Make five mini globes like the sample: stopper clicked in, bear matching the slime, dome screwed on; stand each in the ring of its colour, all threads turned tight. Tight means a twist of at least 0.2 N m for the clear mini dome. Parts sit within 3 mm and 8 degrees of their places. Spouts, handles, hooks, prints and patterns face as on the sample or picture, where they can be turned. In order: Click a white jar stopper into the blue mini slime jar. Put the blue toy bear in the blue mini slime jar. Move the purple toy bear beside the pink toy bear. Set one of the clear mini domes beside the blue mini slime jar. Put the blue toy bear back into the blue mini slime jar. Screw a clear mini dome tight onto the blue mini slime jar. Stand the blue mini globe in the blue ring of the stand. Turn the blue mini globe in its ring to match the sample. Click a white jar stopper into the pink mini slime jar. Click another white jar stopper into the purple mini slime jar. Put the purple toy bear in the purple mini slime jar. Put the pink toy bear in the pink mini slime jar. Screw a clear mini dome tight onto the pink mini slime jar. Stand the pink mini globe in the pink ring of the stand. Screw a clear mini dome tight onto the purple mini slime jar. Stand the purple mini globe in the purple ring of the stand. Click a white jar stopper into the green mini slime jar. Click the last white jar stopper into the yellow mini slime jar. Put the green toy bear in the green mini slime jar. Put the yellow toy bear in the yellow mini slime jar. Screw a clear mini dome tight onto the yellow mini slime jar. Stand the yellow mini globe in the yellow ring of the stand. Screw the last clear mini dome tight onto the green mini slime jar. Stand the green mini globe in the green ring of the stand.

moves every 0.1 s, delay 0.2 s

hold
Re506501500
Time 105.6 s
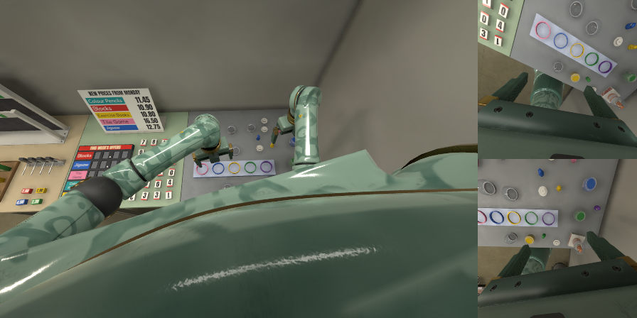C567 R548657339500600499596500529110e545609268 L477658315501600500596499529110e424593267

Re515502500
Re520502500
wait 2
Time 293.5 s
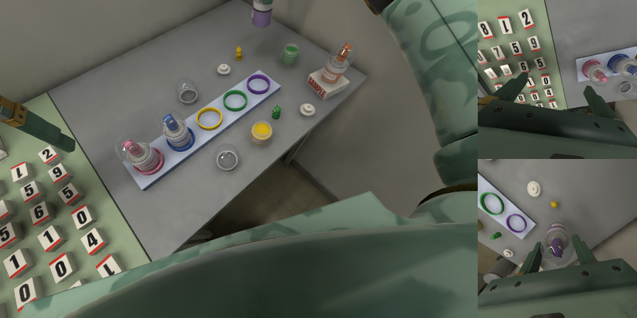C567 R514559382500600499474500597057e552526324 L421560276500600501596499529110e367530233

R495506494501450500500
R497507492500451500500e507509501
R497507490500451500500e512507501
R498507487500451500500e515507502
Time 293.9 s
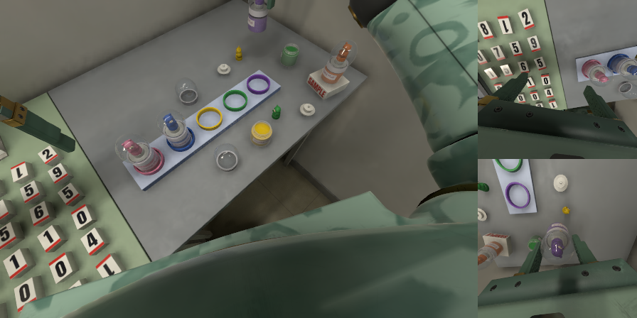C567 R512562381500600500417500556057e549530324 L421560276500600501596499529110e367530233

R498507484500451500500e518508501
R499507482500451500500e519507501
R500507480499450500500e520507499
R501507477499450500500e520507499
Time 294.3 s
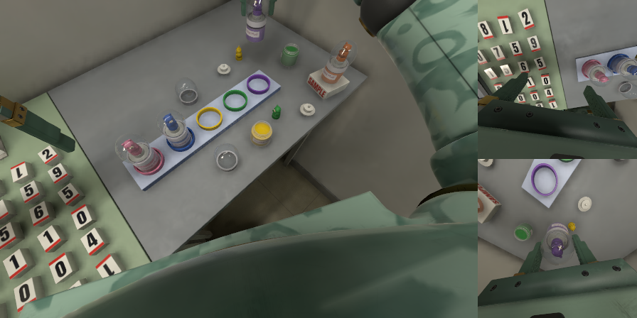C567 R511566376501600500401501488057e556533325 L421560276501600501596499529110e367530233

R502507475499451500500e522506498
R502507472499451500500e521507498
R503508470499451500500e522507497
R503508468499451500500e521509496
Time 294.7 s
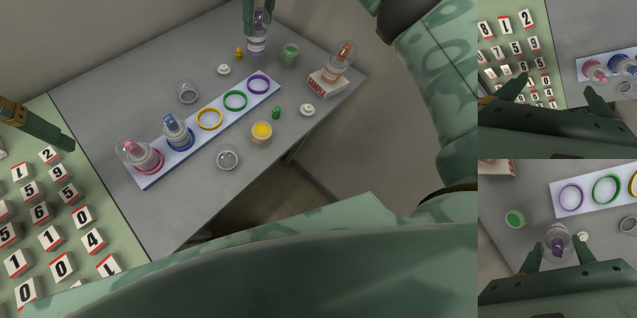C567 R511569368501600500427500432057e564537324 L421560276501600501596499529110e367530233

R504507467499453500500e520508496
R504506468500457500500e517509496
R504505474499467500500
R503503482499477500500
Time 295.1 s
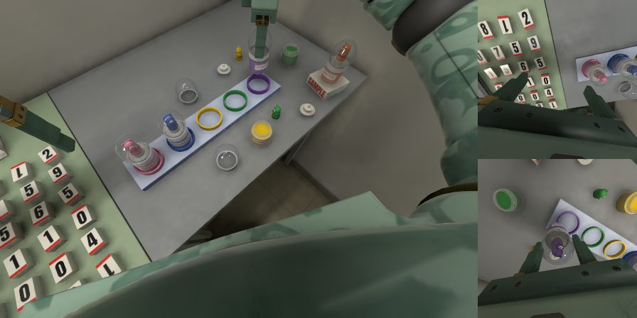C567 R513573353501600500497500400057e573540323 L421560276501600501596499529110e367530233

R501501491499488500500
hold
R500499499
hold
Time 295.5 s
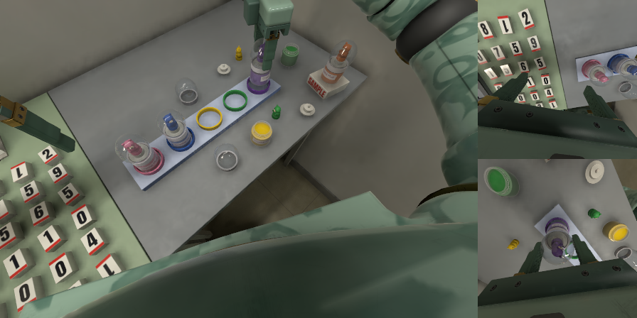C567 R513574347501600499525499403057e576543322 L421560276501600501596499529110e367530233

hold
R500503500
R500508500501500500500
R500511500
R501511499
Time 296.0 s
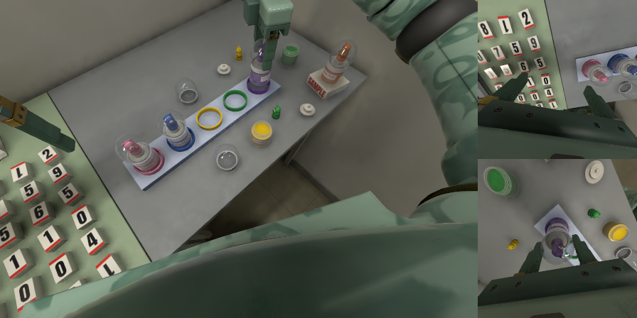C567 R513575347501600499525499403057e576543322 L421560276500600501596499529110e367530233

R500508499
R500505500
R500502500
hold
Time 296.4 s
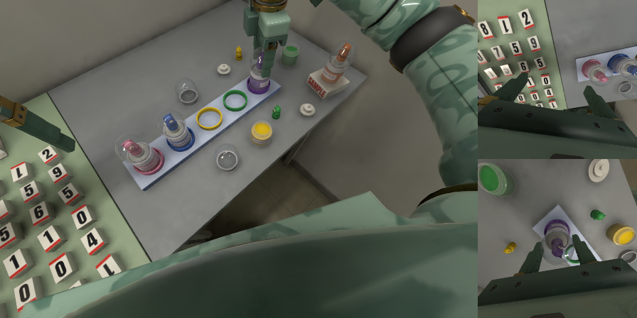C567 R513579347501600500525500403057e577547321 L421560276501600501596499529110e367530233

hold
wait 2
R501500499
hold
hold
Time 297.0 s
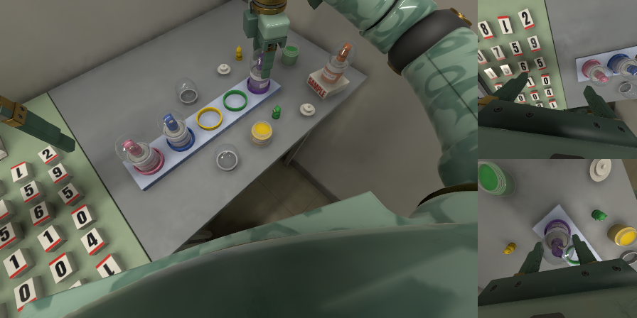C567 R513580347501600500525500403057e577548321 L421560276500600501596499529110e367530233

R501501499500501500500
R501505499500508500500
R500508499500518500500
R500509499499534500500
R500508499499548500500
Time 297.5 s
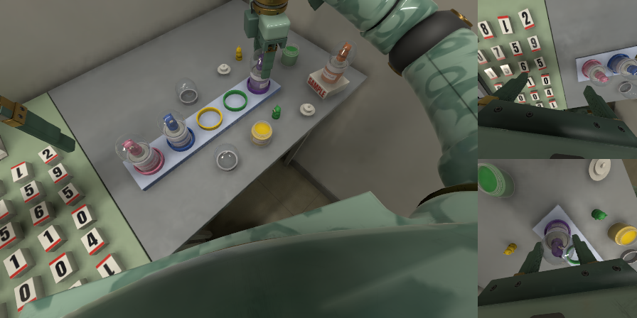C567 R514580347500600500524500403057e577548321 L421560276501600501596499529110e367530233

R501508499499555500500
R501508499500557500500
R501508499499558499500
R501508499499558499500
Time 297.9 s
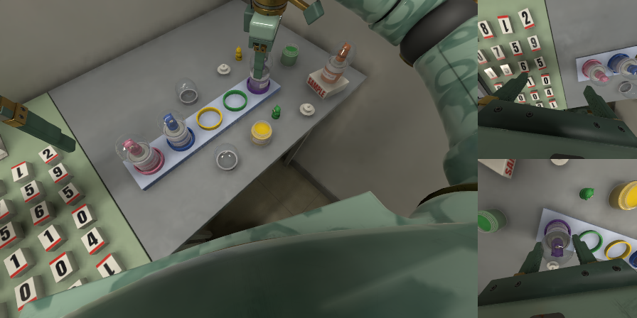C567 R513580347499600500461500408057e579543322 L421560276501600501596499529110e367531233

R501508499499557500500
R501508499499557500500
R501509499499558500500
R501508499499558500500
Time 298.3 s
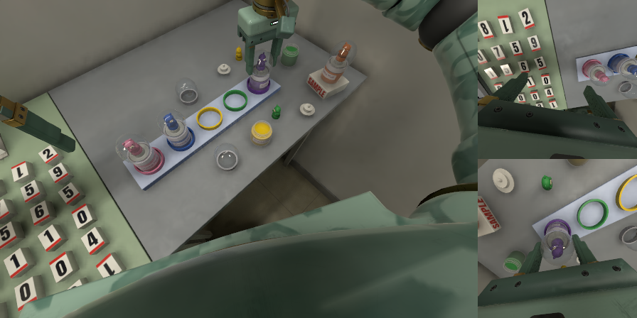C567 R513581347500600501406500465057e581536322 L421560276501600501596499529110e367530233

R501508499499558500500
R501508499499557500500
R501509499499557500500
R501509499499558500500
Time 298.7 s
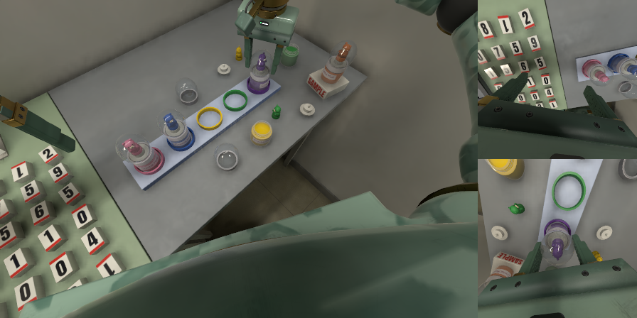C567 R513581347500600501411500545057e581530322 L421560276501600501596499529110e367530233

R501508499499558500500
R501508498499558501500
R501509498499557500500
R501509498499557500500
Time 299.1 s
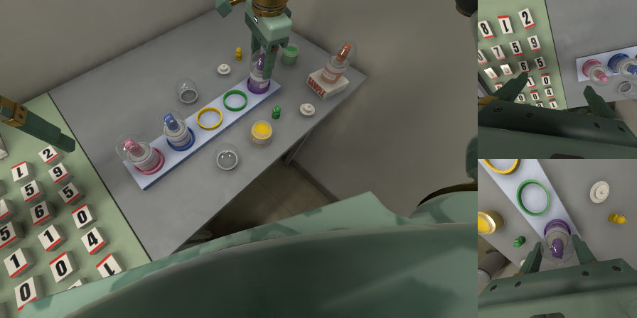C567 R513581347500600500472500596057e581524321 L421560276500600501596499529110e367530233

R501508498499558500500
R501508498499556500500
R501509498499548500500
R501509498499541500500
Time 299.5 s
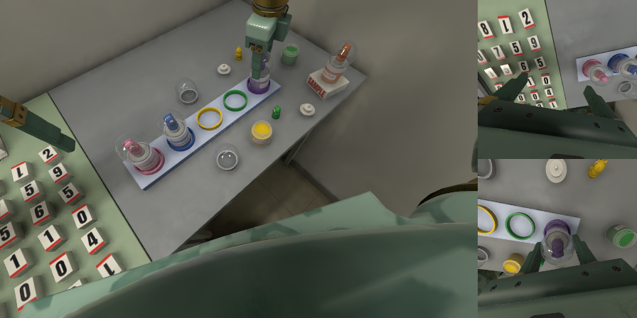C567 R513581347500600501542499591057e580518320 L421560276501600501596499529110e367530233

R501508498499537500500
R501508498499535500500
R501508498499535500500
R501509498499534500500
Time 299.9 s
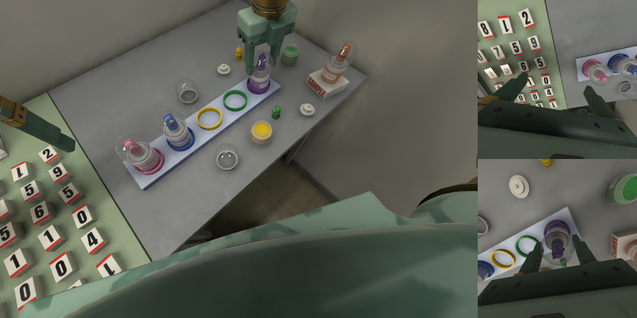C567 R513581347500600501592500540057e579513320 L421560276500600501596499529110e367530233

R500509498499527500500
R500508498499519500500
R500500501500495500500
hold
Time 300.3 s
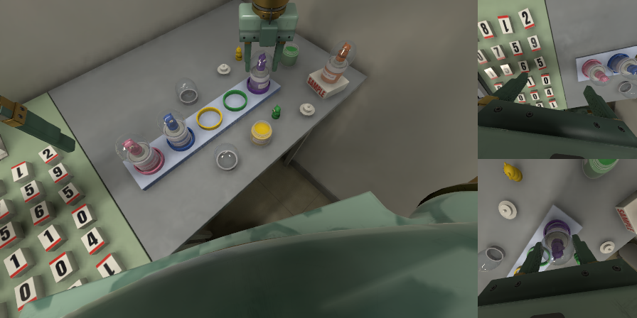C567 R513581347500600501600500501057e578510319 L421560276500600501596499529110e367530233

hold
hold
hold
R500499498499509500500
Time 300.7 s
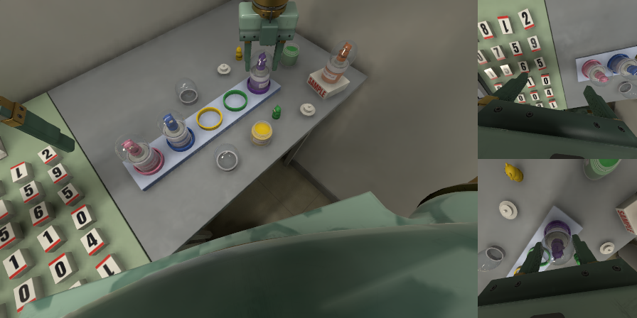C567 R513581347500600501600500502057e578510319 L421560276501600501596499529110e367530233

R500499498499517500500
R500499498500513501500
R500500499500505501500
hold
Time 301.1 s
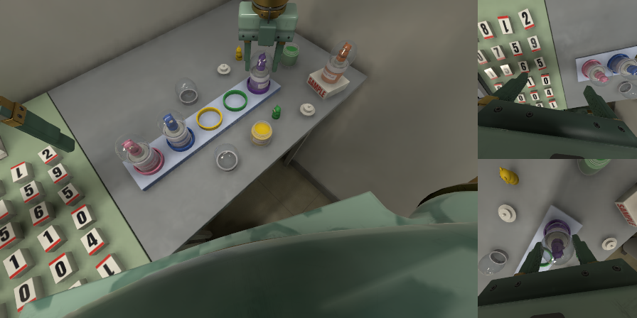C567 R513581347500600500600500490057e578509318 L421560276500600501596499529110e367530233

hold
R500501500500500500514
hold
hold
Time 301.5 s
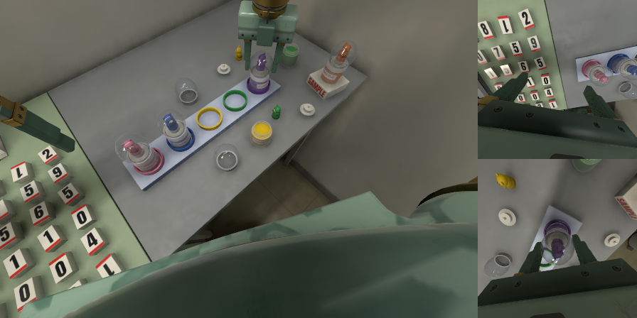C567 R513581347500600500599500486057e578509318 L421560276500600501596499529110e367530233

R501499499
R501498499
R500494499
R500488500500500499500
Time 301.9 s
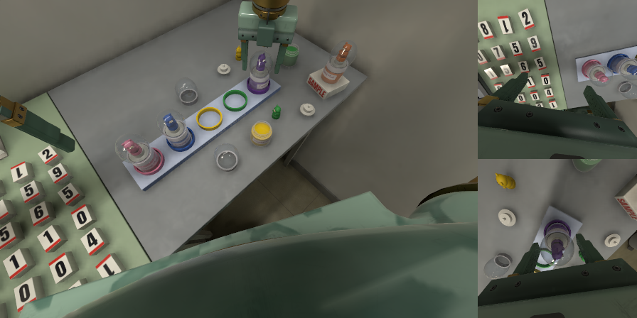C567 R513581347499600500599501486071e578509318 L421560276501600501596499529110e367530233

R500478500
R499470500500498500500
R494467503500492500500
R489470508500483500500
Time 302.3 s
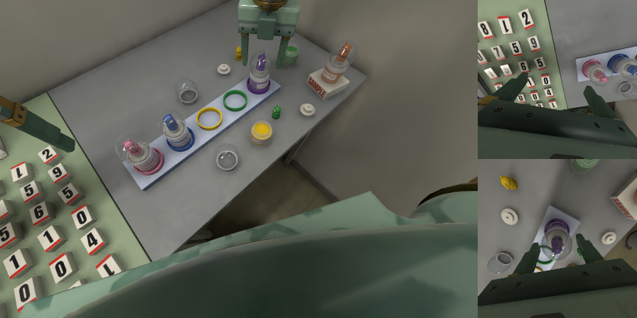C567 R513576347500600500599500486071e578506317 L421560276500600501596499529110e367530233

R481482514500472500500
R475495518500463500500
R473511520500459500500
R473523520500459500500
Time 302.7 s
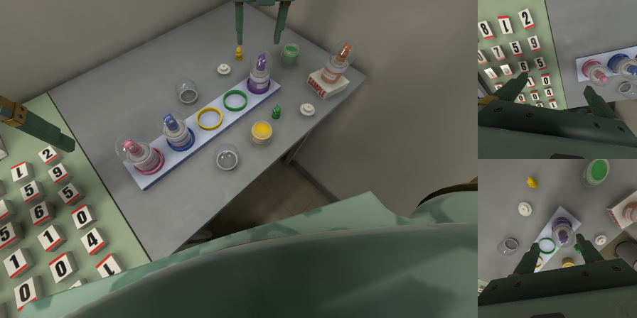C567 R510565350500600500600500503071e573504318 L421560276500600501596499529110e367530233

R475532519500461500500
R476536518501464500500
R477537516501467500500
R479535514501470501500
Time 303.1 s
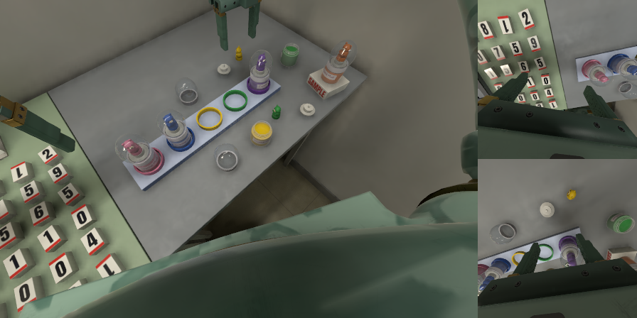C567 R498572359500600499578501562071e560515323 L421560276500600501596499529110e367530233

R485527511501477501500
R491518508501485500500
R495509504501492500500
hold
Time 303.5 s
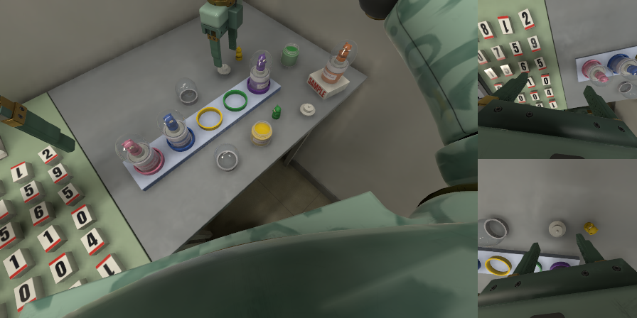C567 R490586365500600499545501589071e549528324 L421560276500600501596499529110e367530233

hold
hold
R501510500501501500466
R500519500
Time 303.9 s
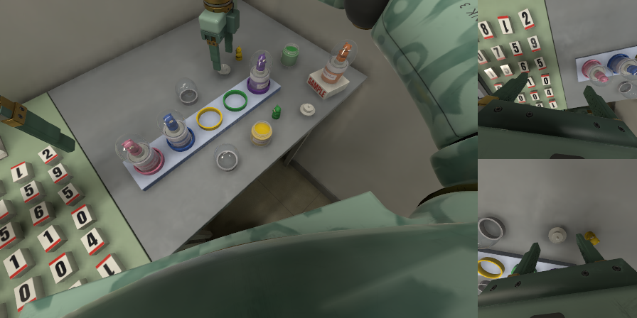C567 R488589366500600499539501592071e547530324 L421560276500600501596499529110e367530233

R500519499
R500511499
R500505499
hold
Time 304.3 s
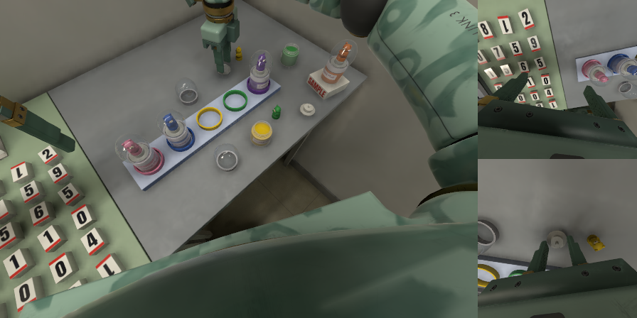C567 R488594366500600500540500592037e547533324 L421560276501600501596499529110e367530233

hold
hold
R501499499500500500463
hold
hold
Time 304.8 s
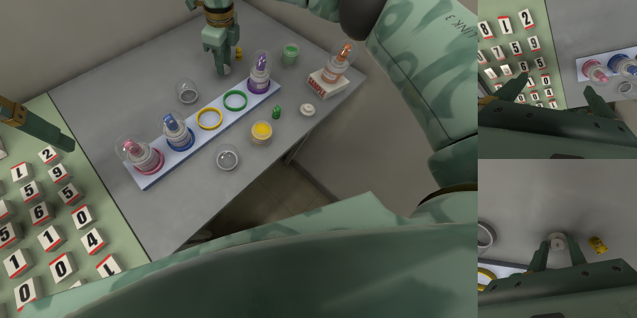C567 R488596366500600500540500592037e547534324 L421560276501600501596499529110e367530233

R500500500
R500497500
R501492500
R507483501e507487501
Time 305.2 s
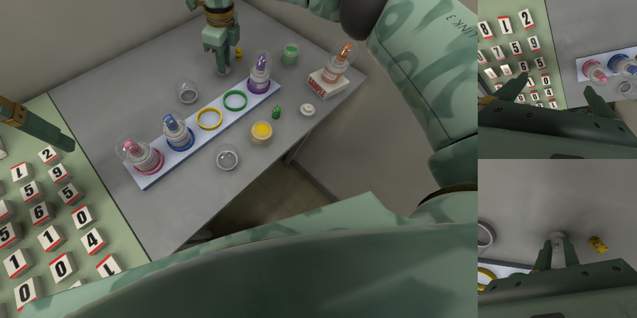C567 R489596366500600500540500592022e547534324 L421560276501600501596499529110e367530233

R515475503
R525471506
R535473509
R543478511
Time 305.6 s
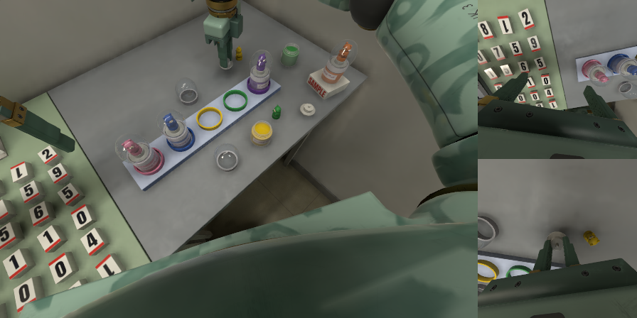C567 R491590366500600500539500592022e550529324 L421560276501600501596499529110e367530233

R547483512
R549488512
R549491512
R549495512
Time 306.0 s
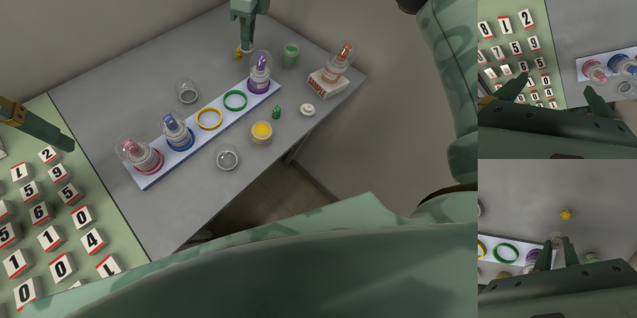C567 R505581370500600500540500592022e563525324 L421560276501600501596499529110e367530233

R547498512500500500500
R540500510
R529500507
R517500504
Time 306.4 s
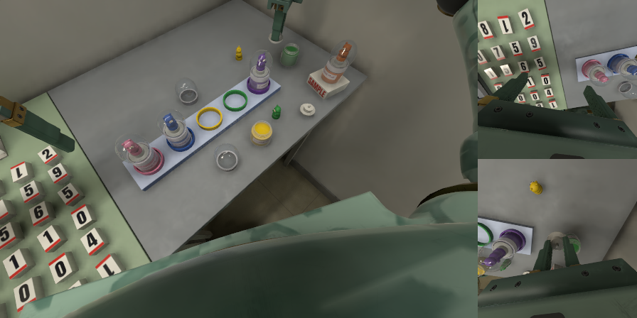C567 R528578376500600500539500592022e577525322 L421560276501600501596499529110e367530233

hold
hold
hold
R506504497
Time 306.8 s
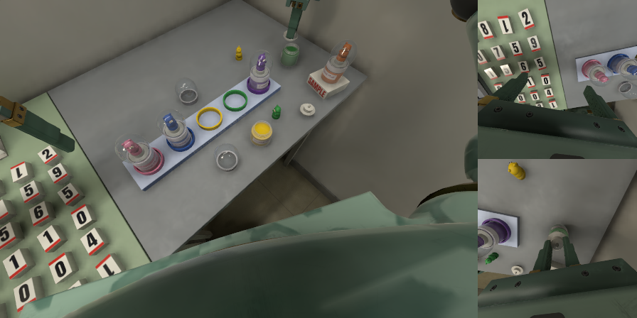C567 R536578378500600500539500592022e581526321 L421560276501600501596499529110e367530233

R511510495
R510513496e510504497
R504512499e503503499
R500512500
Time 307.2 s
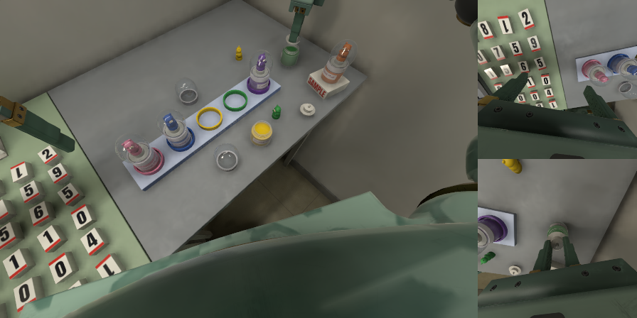C567 R539581377500600500540500592022e583527320 L421560276500600501596499529110e367530233

R499513499
R500512499
R500512499
R500515499
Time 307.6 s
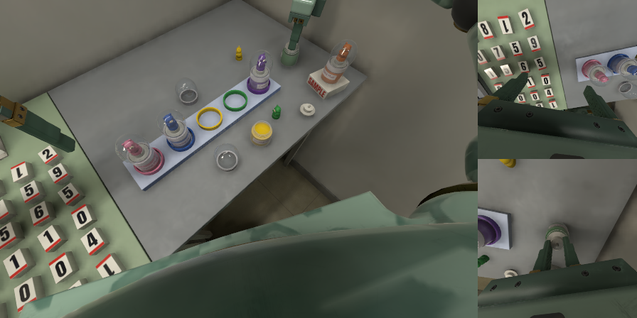C567 R540586377500600500540500592022e584529320 L421560276500600501596499529110e367530233

R501517499
R501518499
R501516499
R501509499
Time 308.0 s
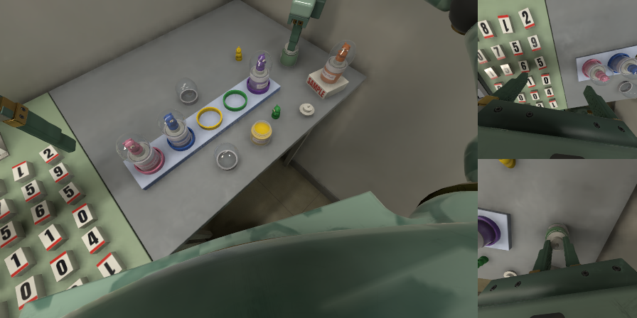C567 R539587378499600501540499592022e584530321 L421560276501600501596499529110e367531234

R501502499
R500501499
hold
hold
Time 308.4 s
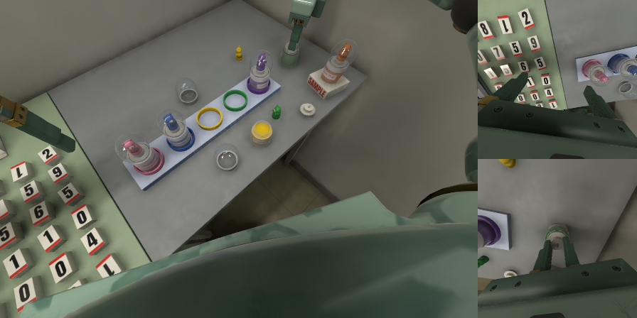C567 R540586377500600500540500592022e585529320 L421560276501600501596499529110e367530233

hold
R500501499500500500515
hold
hold
hold
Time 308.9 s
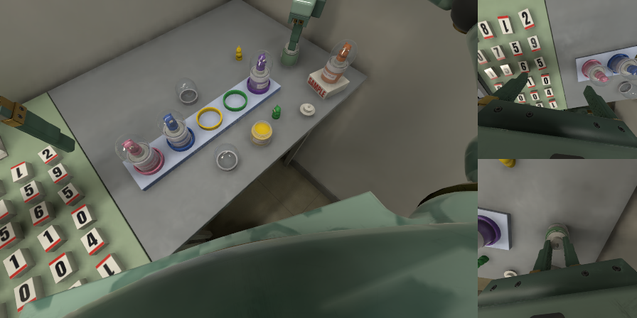C567 R540586377500600500540500592022e585529320 L421560276500600501596499529110e367530233

R501500500
R501495500
R500488498
R501479491500497500500
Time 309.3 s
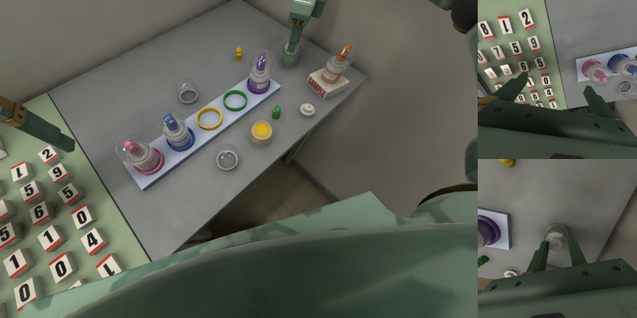C567 R540586377500600500540500592037e585529320 L421560276500600501596499529110e367530233

R502475483500495500500
R505480469500491500500
R506489457500487499500
R507500449499484500500
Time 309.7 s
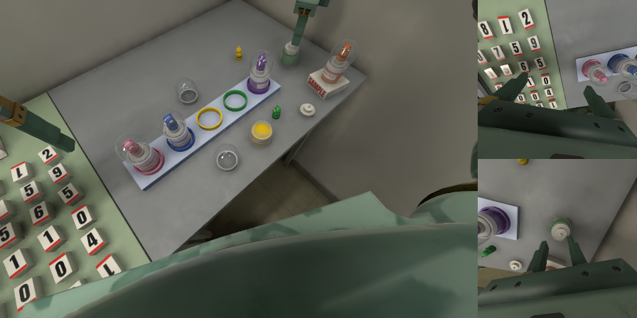C567 R540578372500600500535500594037e588526319 L421560276501600501596499529110e367530233

R507507446499483500500
R508514445499483500500
R507517446499484500500
R507519448499485500500
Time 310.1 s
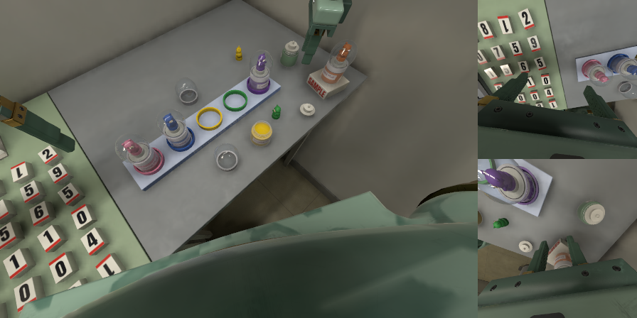C567 R543579352500600501513499599037e601526312 L421560276501600501596499529110e367530233

R507519452499486500500
R505515464499489500500
R503511476499493500500
R501506488499496500500
